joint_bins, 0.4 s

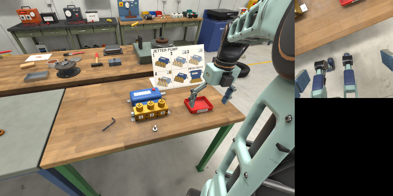R joints 20 4 -1 107 0 69 -27, 404 -140 1097, 0 0 -100, 10 -99 0, 137. Torso joints 341. Base. Camera 4 132 1486, 76 -2 -65, -3 -100 0

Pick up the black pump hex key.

106 127 149 145 126 112 91 151 128 128 128 128
